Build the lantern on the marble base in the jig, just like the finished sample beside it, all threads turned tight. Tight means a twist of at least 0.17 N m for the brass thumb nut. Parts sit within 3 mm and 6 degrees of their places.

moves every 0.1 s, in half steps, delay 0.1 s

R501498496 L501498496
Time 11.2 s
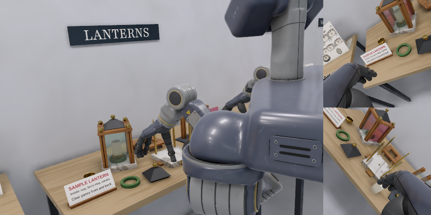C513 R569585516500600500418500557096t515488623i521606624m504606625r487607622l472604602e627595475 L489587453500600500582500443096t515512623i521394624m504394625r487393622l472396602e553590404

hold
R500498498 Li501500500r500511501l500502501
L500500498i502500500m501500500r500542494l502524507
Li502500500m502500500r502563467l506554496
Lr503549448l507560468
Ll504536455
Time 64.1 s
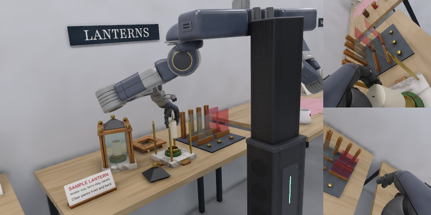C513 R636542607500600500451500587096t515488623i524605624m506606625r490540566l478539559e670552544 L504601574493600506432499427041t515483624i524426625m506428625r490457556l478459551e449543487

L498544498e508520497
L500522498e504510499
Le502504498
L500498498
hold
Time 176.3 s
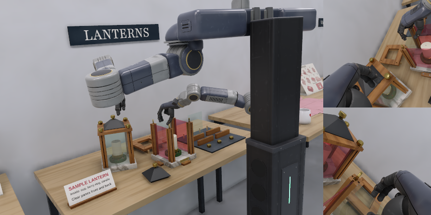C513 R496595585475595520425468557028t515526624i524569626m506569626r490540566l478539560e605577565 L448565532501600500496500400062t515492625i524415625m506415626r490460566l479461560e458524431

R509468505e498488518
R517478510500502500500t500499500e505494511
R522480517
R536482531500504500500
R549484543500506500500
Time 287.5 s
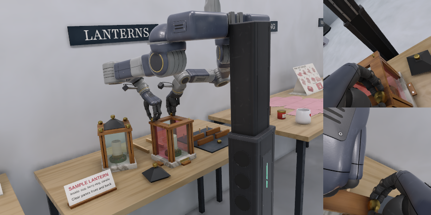C513 R506590597499600500464500593019t514529624i524563626m506564625r489543556l478542551e578549619 L480590578501600501427500568019t514470623i525435625m506436625r490457556l478458551e448524526

R502498498500448498500t500497500i500503500e556456516 L501498496498450500500e475508462
R502498498500422500500t500499500i500503500 L501500496500424500500
R502498498500408500500i500503500r500500503l500499503e604412510 L499500494500410500500m500499500e448510422
R503500496500402500500t501500500r500499504 L501498494500406500500
R505500497500404500500r500498507l501498506e557378508 L499498494500408500500t501501500m500499500r500501502l500501501e461504416
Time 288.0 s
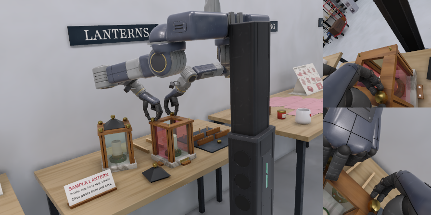C513 R506590597500600500420500560026t514527624i524567626m506567625r489542557l478541551e595535622 L480590578500600500402500520023t513471623i525433625m506434625r490457556l478458551e439526514

R502498498498410502500t500499500l501499503 L499498496500414498500m500499500
R500496502498430502500i499499499r500501503l500500503 L499498496502432498500l500500501e478492440
R498496502500450502500r500500502l500500502 L501500496502452500500t500501500i499499500r500501504l501502502
R500498500500460502500l501499502 L500498498500462500500t500501501r500501504l501501505
R500498502500464502500l501499502e478462501 L502498498500464500500t501501501r500500504l500500504
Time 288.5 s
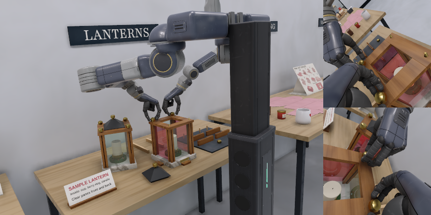C513 R507590597501600500400501491026t515526624i524567625m506567625r490541564l478540557e598503624 L480589577500600500412500452025t514473624i524433625m506433625r490458559l478460552e431525496

R500498502500464502500r500499501e510526501 L502498498500464500500r499499503l500500503
R501500496500458500500e530580502 L503500496500460500500t501501500r500500502e493460489
R503500496500452500500e529606498 L502500498500454500500r500500502l500500502e494442497
R502498498500448500500 L500498498500450500500
R500498498500446500500 L500498498500450500500r500501501l501500502
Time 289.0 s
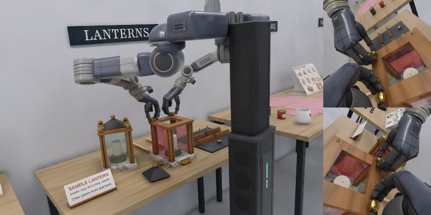C513 R506590597500600500411500454026t515526624i523567625m506567625r490540566l479539559e600511624 L480589577500600500437500423027t515474624i524432625m506433625r490459564l478461557e430515492

R499498496500450500500 L501500496500452500500r500501501l501500501e512424528
R500500498502454500500 L503500496500456500500r500501501
R500500498502456500500 L505498497500458498500l500500501
R500498498500456500500 L503498496500456498500e495532495
R500498498500446500500 L500500498500446500500
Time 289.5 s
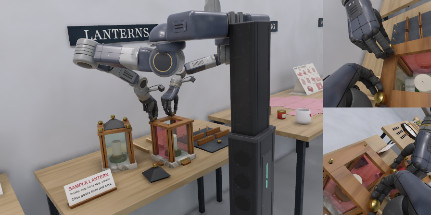C513 R506589597500600500441500419026t515526624i523567625m506567625r490540566l479539559e594521626 L481589577500600500475500403027t515474624i524432625m506433625r490460565l479461559e431503496

R498500498502426500500e426504512 L500498500500426502500e499570520
R498500498502408500500 L500498500500410500500e512568542
R500498498500402500500 L500498500502404500500
R500500498500400500500e397486500 L502500500500402502500e537548582
R500500498502400500500e394468493 L504500499500402502500
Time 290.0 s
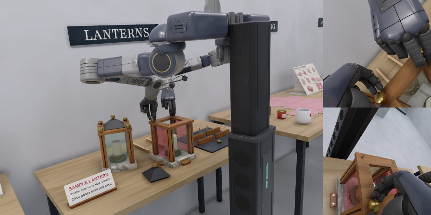C513 R506589597499600500510500401026t515526624i523567625m506567625r490540566l479539559e574523628 L480589577501600500545500411027t515474624i524432625m506433625r490460566l479461560e433520504

R500498498502410500500 L505500497500410502500
R501498496500430500500 L503500496498430500500
R501498496500452500500e459492490 L503500496498454500500e528516534
R500498498502478498500 L503500496498478500500
R502498498
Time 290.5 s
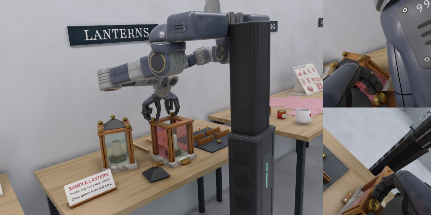C513 R506589597499600499575500434026t515526624i523567625m506567625r490540566l479539559e555518626 L481589577500600500593500462027t515474624i524432625m506433625r490460566l479461560e444529521

R503500496500500500500
hold
hold
R500498498500502500500t500504500i500497500m500496500 Lt500495500i500504500m501505500
hold
R500500498500502500500i500497500m500496500 L500498498500502500500t500495500i500504500m500505500
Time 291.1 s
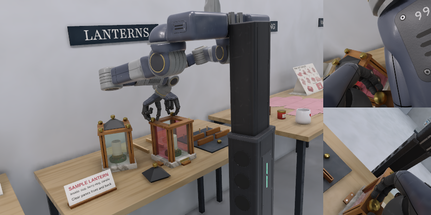C513 R506589597500600500576500435025t515527624i523567625m506566625r490540566l479539559e554518626 L481589577501600500594499465025t515473624i524433625m506434625r490460566l479461560e445529521

R500500498500504500500t500503500i500496500m500501500 L500498498500504500500t500499500i500504500m500500499
R502498498500508500500t500501500i500500501m500499500 L500500498500506500500t500501500i500502500
R502498498502514500500t501507498i500497499m500496498r500501499l500500499 L502500498500512500500t500493498m500505498l500500499
R500500498502540500500t502511497i499496498m500494498r500500497l501500497 L503498496502534500500t501487496i499503498m500507498r500500497l500500497
R500500498500570500500i499496498e555510512 L501498496502556500500t501489497l501500497e466474457
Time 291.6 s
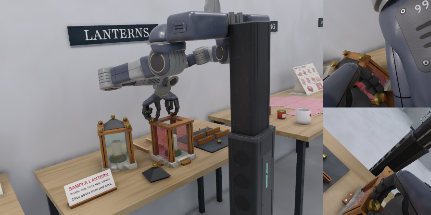C513 R506589597500600500572500431020t514529624i524564626m506564625r490540565l479539559e555518626 L481589577500600500591499460020t515471624i524437626m506435625r490460566l479461560e444528520

R503498496500582502500t502511497i499494498m499494498r500500497l501501497 L501498496500568500500t500489497i499505499m499507498r500500497
R502498498500584500500r500500497e578508509 L500498498500570500500i499505499r500500497l501499498e464470441
R502498498498584500500t502513497m500494498l500500498 L500498498502570500500t499487497i499506499m500507498l501500498
R503498496500584500500t502515496i499493499m500493498r500501497l500500498e583504499 L499498496502568500500t498489497i499504499m500506498r500500497l500500498e470462439
R503498496500584500500i499492498l500501498e581496495 L499498496500568500500t498487496i499505498r500500497l500500498
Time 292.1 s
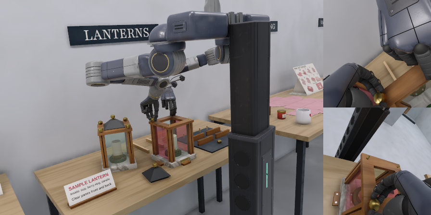C513 R506590598500600500506500400018t515531624i524564625m506563625r490540561l479540555e574521628 L481589577500600500552500414018t517470624i523437625m506437625r490460561l479460555e434521506

R503498496500582500500t502516495r500501497l500501498 L498498498500566500500t498485495i499506498m500508497l500500498
R501498496500566502500m500492497l500501498e560494490 L498498498500554498500t499484495i499507498r500499498l500499498
R501498496500546502500r500501498 L498498498500538498500l500499498
R500498498500524500500 L498498498502520500500t498484495r499499499
Lt498487496i500505498m500507497r499499499l500499499
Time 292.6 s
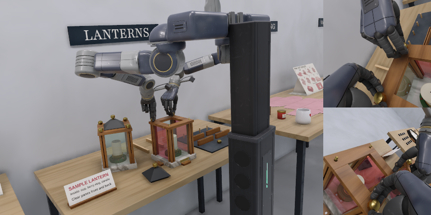C513 R506590597499600500443500418017t514531624i524563625m507563625r490541557l478541552e593519626 L481589577500600500500500400017t517469624i523437625m506437625r491459557l479459552e430510496

R501498496500500500500t503516495r500501499l500501499 Lt497489497m500506498l500499499
Lt497487496m500507497r500499499
Lt498485495i499506498m500508497r500498499
Lt498484495
hold
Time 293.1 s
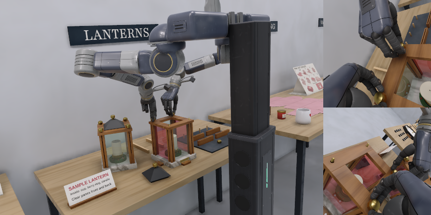C513 R506590597500600500441500420017t514531624i524563625m507563625r490542556l478542551e594519626 L481589577500600500497500400018t516469624i524437625m506437625r490458556l478458551e430510495

hold
R499496496
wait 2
Rt503512497i499495499m499494498 Lt498488497i499505499m500506498
R501498496500498500500t501504499i500498499m500498499 Lt499496499i500502500m500502499
R501498496500490500500t500499500i500501500m500501500 L498498498500496500500t500501500i500499500m500499500
R501498496500478500500t500498500i500502500m500502500 L498498498500490500500t500502500i500498500m500498500
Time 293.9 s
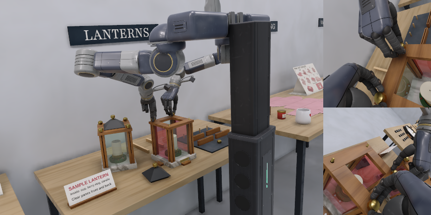C513 R506589597500600500441500419018t515530624i524563625m506563625r490542556l478542551e593519626 L481589577500600500497500400018t516470624i524437625m507436625r490457556l478458551e430510495

R501498496500458500500t500497500i500503500m500503500e458504508 L500498498500480500500t500503500i500497500m500497500
R498500498502438500500 L502498498500472498500
R498500500502428500500i500501500e428506508 L501500496500468500500
R500498498500426500500m500502500r500498502l500499501 L501500496500468500500t499501500m500499500r500502503l500501503
R500498498500438500500i500501500r500498506l501498505e431498503 L502500498500474500500i499499500r500501503
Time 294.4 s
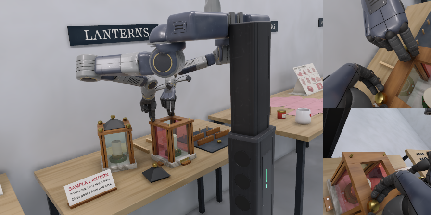C513 R506589597499600500483500402025t514526624i524567625m506566625r490542556l478542551e581521628 L480589577500600500518500402025t516474625i525434625m507433626r490457556l478458551e431515497

R500500498500456500500r500499506l500499504 L502500498500480500500r500502506l501502506
R502498498500478500500r500500504l501498504 Lr500501504l500501503e505502511
Rr500500502l501498503 Lr500500502l500500503
R502500498502500498500r500500502l501499503 Lr500500502l500500502
Rr500500502 L503500496500500500500
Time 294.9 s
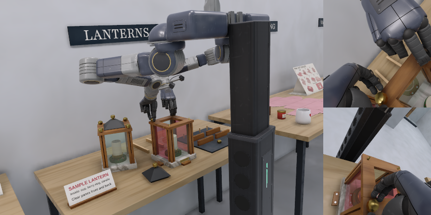C513 R506589597499600499517499402026t514526624i524567625m506568625r490540562l479539556e572520628 L480589577500600500533500405027t516474625i524433625m507432626r490459562l478460557e432518501

R500498498500500500500r500500502l500500502 Lr500500502
Rr500500502 L500498498r500500502l501500501
Rt501504500i500497500m500496500l500500501 L500498498t499495500i500503500m499505500r500501502l501501502
Rt501505500i500496500m500495500 Li500504500m499506500
Rm500495500 Lt500495500i500504500m500506500
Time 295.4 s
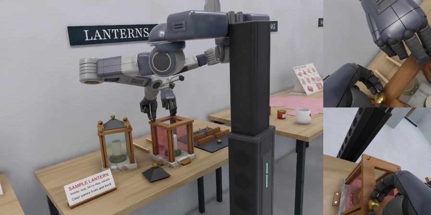C513 R506589597500600500518500402023t515528624i524566625m506566625r490540566l479539559e571520628 L480589577500600500533500405022t515472625i524434625m506435626r490460565l479461560e432518501

R501500496500502500500t500499500i500496500m500495500 L500500498500502500500t500500499i500505500
Rt501507498i499497499m500496498 Lt501491498i500503499m500504498l500500499
R500500498500504500500t502523492i498491497m499491495r500500498l500501498 L501500496500504500500t502476492i498509497m499511495r500500498l500500498
R500500500502508500500t504536484i497485494m499486492r500500497l501500497 L503500496500508500500t504464485i497515494m499516492r500500497l501500497
R502498498500520500500t505537483i497483494m499484492l501501497 L502498498500526500500t505462482i497518493m499518491r500500497
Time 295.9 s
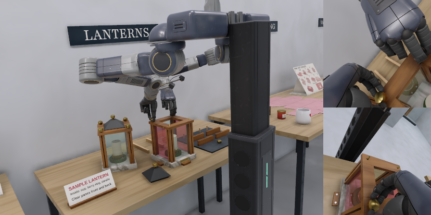C513 R506589597500600500515500401017t515531624i524563625m506562625r490541565l479539558e572521628 L480589577500600500530500405017t515469624i523437625m506438625r490460565l479461559e432518500

R503496496500534500500i497482493m499483492r500500497l501501497 L500498498500544500500i498519493m499519491r500500497l501499497e491466477
R501496496500534500500r500500497e530498500 L500496498502542500500m499518491r500500497
R501496496500524502500r500500497l500500498 L500496498502530500500t504463482r500500497l500500498
R501496496500512502500r500500497l500500498 L500496500500516500500r500500497l500500498
R501498496500504500500
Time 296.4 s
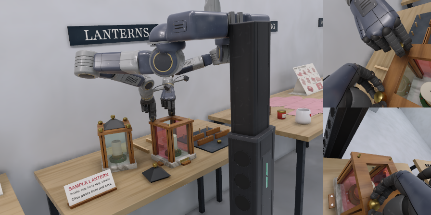C513 R506589598499600500491500400015t515532624i523563625m505561624r490541560l479540554e579521628 L480590577500600500499500400014t516468624i525438625m503440625r490460560l479461555e430511495

Rr500501497l500501498 Lt502464482r500499498l500499498
hold
hold
Rt505535483m501484493r499501499l500501499e503528496 Lr499499499l500499499
Re503558490
Re506572485
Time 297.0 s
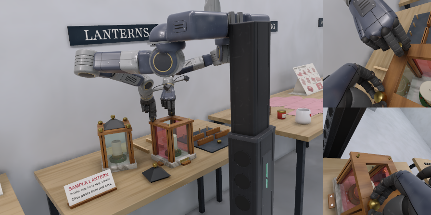C513 R506590598500600500490500401016t515532624i523563625m505561625r490542557l479541551e580523628 L480590577500600500498500400014t516468624i525438625m503440625r490459557l478459552e430510495

Re503574480 Lt501464482i496519492r500499499l500499499
Re497572477
Re494570473
R501496496500504500500e494562473 L500496500502504500500
R501496496500516500500e507540481 L500496500502516500500
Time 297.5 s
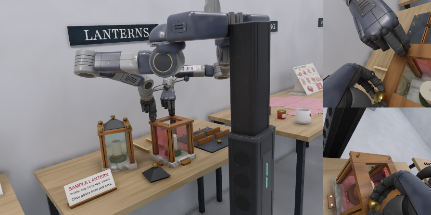C513 R506590598499600500490500401016t515532624i524563625m507562625r490542556l478542551e581543622 L480590577500600500498500400013t516468624i526438625m503440625r490458556l478458551e430510495

R503496496500526500500 L500496498500528500500
R503496496500532500500 L500496498500536500500
R501496496500536500500e525526481 L500496498500540500500
R501496496500538500500 L500494498500540500500
R501496496500538500500 L500494500500540502500
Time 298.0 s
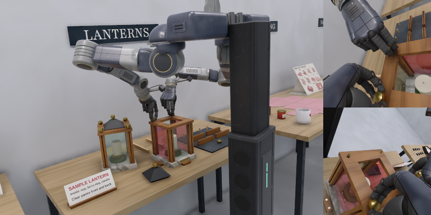C513 R506590598500600500465500406015t514532623i524563625m507562625r490542556l478542551e587551617 L480590577501600500472500404013t516467624i526439625m503440625r490458556l478458551e431501496

R501496496500540500500m498483491r500501499 L500494500502542502500e487558480
R501496496500542500500 L500494500502546500500e481602465
R501496496500542500500 L500494500500548498500t500464482i495518492r500499500e491604477
R501496496500552502500 L500494500500558500500e503600492
R501498496500568502500 L500494500500574500500
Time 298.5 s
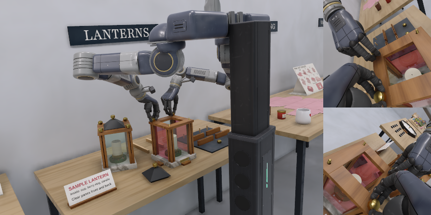C513 R506590598500600500432500426015t513532623i524563625m505562625r490543556l478542551e596556611 L480590577500600500435500424013t516467624i525439625m503440625r490458556l478458551e430515492

R501498496498578500500 L500494500500584500500
R501496496498580500500 L500494500500588500500e525520570
R499496496500580500500 L500494500500590500500
R498496498502582500500 L502494500500590500500e537496586
R500496498502580500500 L502494500498586500500t499465483i496520492m502517491
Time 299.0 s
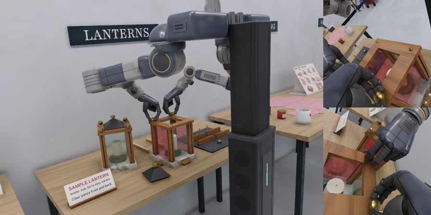C513 R507590597500600499401500488015t511532623i523562625m505562625r490543556l478542551e604565598 L480590577500600501400500490013t516467624i524438625m503440625r490457556l478458551e435527505

R500496498500574500500t511535484m500482491 L502494498498582500500e544482579
R500496500500562500500 L502494498500568500500
R500496500502546500500 L502494498500550502500e530482547
R500496498502528500500 L502492498500530502500t496466483m503517491
Rt514535483 L503494496
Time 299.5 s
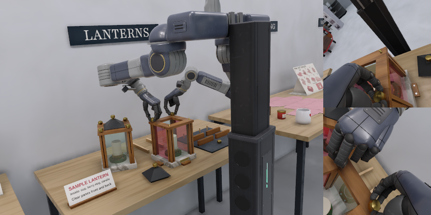C513 R506589597500600499412500548015t509532623i524561625m505563625r490543556l478542551e599575588 L480590578501600501415500553012t519466624i522437625m502442624r490457556l478458551e444524522

hold
Lt493466483m502515492
Rt516535483m500481490
hold
Rt512526490i498488496m499486494 Lt494474489i498515494m500511494
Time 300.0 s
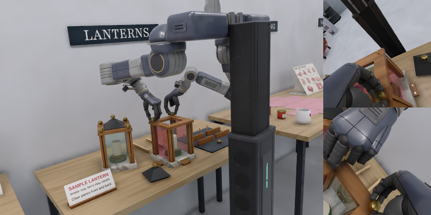C513 R506589597499600499414500552015t509532623i524561625m506563625r490543556l478542551e598576587 L480590578501600500418500557014t519467624i523437625m505441625r490457556l478458551e445524524

Rt503508498i499496499m499496499 Lt497492498i499505499m500503499
Rt499499500i500501500m499501500 Lt500501500i500499500m500499500
Rt499498500i499502500m500502500 L501494496t500502500i500498500m500498500
Rt500498500i499503500m499503500 Lt499502500i499497500m500497500
Rt501496500i500504500m500504500r500500501 Lt499504499i499496500m500496499
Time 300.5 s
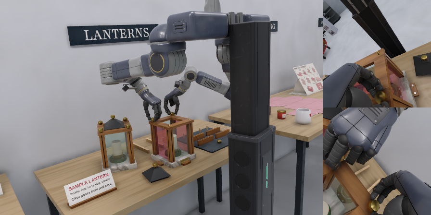C513 R506589597499600500415500552020t508529624i524564625m506565626r490543556l478542551e598576588 L480589578500600500418500558020t519471625i523434625m504438626r490457556l478458551e445523524

Rt503493500i500508500m500506500r500499502l500499501 Lt497508499i500492500m501491499r500500503l500500503
Rt504494500i500506500r500498506l501498505 Li501496500m502491500r500501504l501502505
Rt504497501i500502501m501502500r500499504l500499504 Lt497503500i501499500m501495500r500504505l501502506
Rt503499501l501498504 Lr500502505l500501503
Ri500499500r500498503l501498503 Lm500501500r500499504l500500502
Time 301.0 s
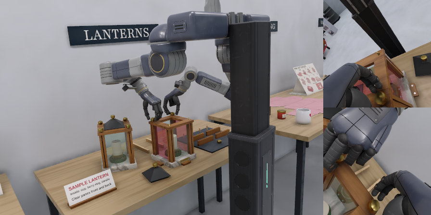C513 R506589597500600500415500552033t513523624i524571626m506571626r490541561l478540555e598576588 L480589578500600500418500558035t516478624i523429625m506428625r490460561l479460556e445523524

Rr500498504l501499503 Lr500499503l500500502
Rt501500500 Lr500500502
Rr500500502
R500496498r500501501l500500501 L501496496r500501501l501501501
R500486498r500501501 L501484496
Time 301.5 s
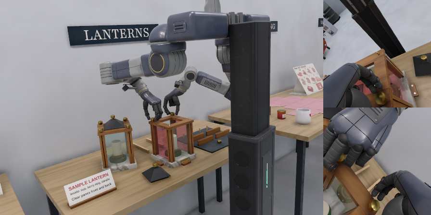C513 R506589597500600500415500552033t515522625i524570625m506571626r490539565l479539558e598576588 L480589578500600500418500558033t515477624i523429625m506429625r490459565l478460559e445523524

R501472496 L500472498
R503462496 L500462498
R502460498 L501458496
R500464498 L501464496
R500474498 L500474498e500484502
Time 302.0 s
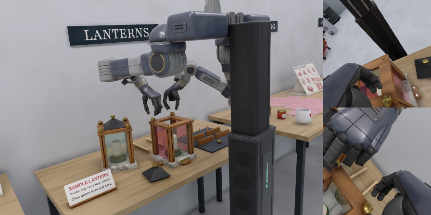C513 R507581597500600500415500552033t515522625i524570625m506571626r490540566l479539559e594574592 L480581577500600500418500558033t515477624i523429625m506429625r490460566l479461559e444520523

R500486498 L500486498e501488504
hold
hold
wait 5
B499500499
B490501494
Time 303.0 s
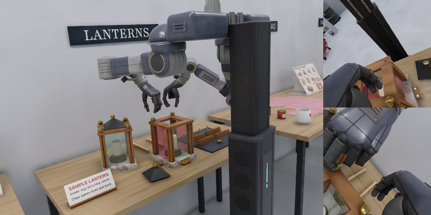C513 R506578597500600500415500552033t515522625i524570625m506571626r490540566l479539559e592573595 L480578578500600500418500558033t515477624i523429625m506429625r490460566l479461559e444518523

B476502486
R507496493 B461504478
B451506472
B446506469
B447506469
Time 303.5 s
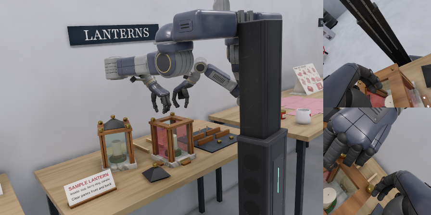C513 R522579589500600499418500557033t515523625i524570625m506571626r490540566l479539559e608573580 L495579571500600500422500563033t515477624i523429625m506429625r490460566l479461559e455518518

B454505473
B465504479
B480502487
hold
hold
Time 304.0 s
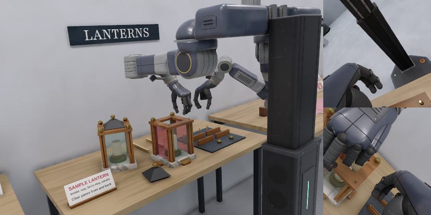C513 R546578572499600500424499564033t515522625i524570625m506571626r490540566l479539559e629573558 L517578557500600500428500570033t515477624i523429625m506429625r490460566l479461559e472518510

hold
hold
hold
hold
hold
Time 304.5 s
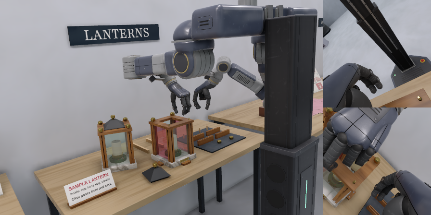C513 R544579574500600500423500564033t515522625i524570625m506571626r490540566l479539559e628573558 L515579559500600500428500570033t515477624i523429625m506429625r490460566l479461559e472518510

hold
hold
hold
R509512507500494500500 L488496484500486500500
R518526517500488500500 L474492472500472500500
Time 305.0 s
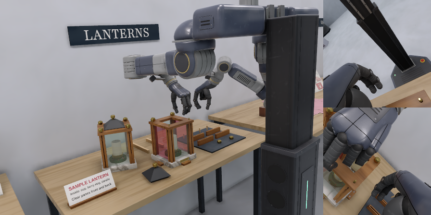C513 R545579574500600500424500564033t515522625i524570625m506571626r490540566l479539559e628573558 L516579558500600500428500570033t515477624i523429625m506429625r490460566l479461559e472518510

R524542528500482500500 L466490467500466500500
R531554539502478500500 L466490467500464500500e454496441
R536564549502474500500 L466492469500464500500e456494437
R539568552500470500500 L464492471500466500500e460496436
R541570554500470500500 L464492471500464500500e465502435
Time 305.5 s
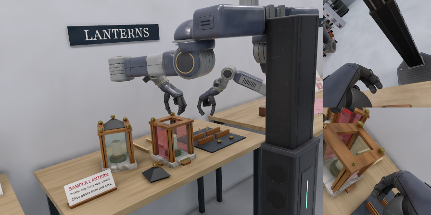C513 R552591583500600500413500549033t515522625i524570625m506571626r490540566l479539559e641574547 L507576551500600500410500544033t515477624i523429625m506429625r490460566l479461559e459518495

R541570554500470500500 L466492469500464500500e469498435
R542570550502470500500 L466492467500464500500e473494436
R540568550502470500500 L464492467500466500500e477498434
R538568550502472500500 L466492469500466498500e481498435
R536570547502472500500 L466492469500464498500
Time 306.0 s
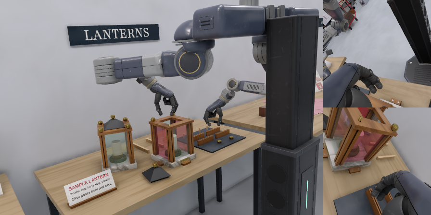C513 R563611598500600499403500523033t515522625i524570625m506571626r490540566l479539559e648568547 L497574543500600500401500511033t515477624i523429625m506429625r490460566l479461559e451517476

R532564543500476500500 L464492469500464500500
R526554534500480500500 L466492469500464500500
R519544523502486500500 L466492469500464500500e495490435
R513534512502492500500 L464492469500466500500e499488437
R506518503 L464492467500466500500e501488434
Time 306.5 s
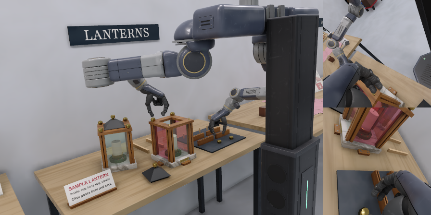C513 R571628609500600499400500503033t515522625i524570625m506571626r490540566l479539559e645567553 L487573535500600500403500477033t515477624i523429625m506429625r490460566l479461559e448515457

L466492467500464500500
R500498498 L466492469500464500500
L466490471500464500500
L466492469500464500500
R500500498500498500500 L466492469500464500500e516484444
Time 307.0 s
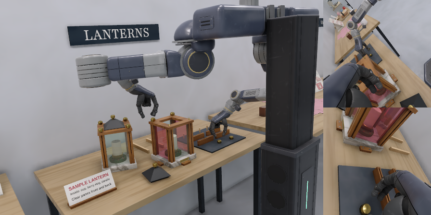C513 R571630610500600500400500501033t515522625i524570625m506571626r490540566l479539559e644568554 L477570527500600500416500445033t515477624i523429625m506429625r490460566l479461559e450513439

L466492469500466500500
L466492469500466500500
L466492469500464502500
L466492471500464502500e522480455
R502498498 L466492471500464500500e524478455
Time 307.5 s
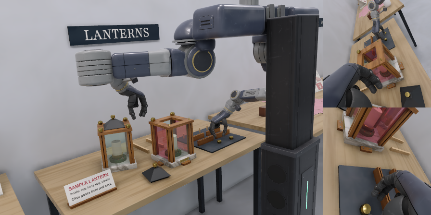C513 R571630610500600500400500500033t515522625i524570625m506571626r490540566l479539559e644567554 L468568518500600500440500420033t515477624i523429625m506429625r490460566l479461559e455510423

L466492469500464500500
L466490469500466500500
L468490469500466500500
L468492469500464500500e527476467
L466492469500464500500e526474473
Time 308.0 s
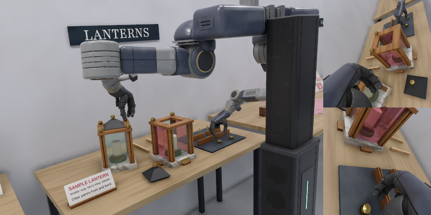C513 R571630610500600500400500500033t515522625i524570625m506571626r490540566l479539559e644568554 L458566510500600500470500405033t515477624i523429625m506429625r490460566l479461559e463505411

L466492469500464500500e525474477
L468492471500464500500e525474477
L470492472500468500500e523474483
L473494474500472500500
L484496486500482502500
